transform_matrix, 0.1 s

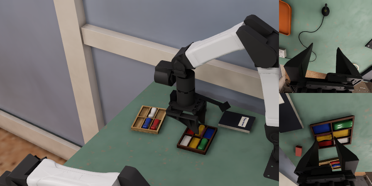R 327 -304 36, 0 1 -100, -2 100 1, 53. L 398 296 114, -5 0 -100, -3 100 0, 75. Camera -78 725 1002, 41 -69 -60, -89 -45 -9
right matrix: -1.000 -0.025 -0.003 0.327 -0.025 1.000 0.008 -0.304 0.003 0.008 -1.000 0.036; gripper: 0.053
left matrix: -0.998 -0.026 -0.051 0.398 -0.026 1.000 -0.003 0.296 0.051 -0.002 -0.999 0.114; gripper: 0.075

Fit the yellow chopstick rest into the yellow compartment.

right matrix: -1.000 -0.015 -0.001 0.326 -0.015 1.000 0.008 -0.307 0.001 0.008 -1.000 0.034
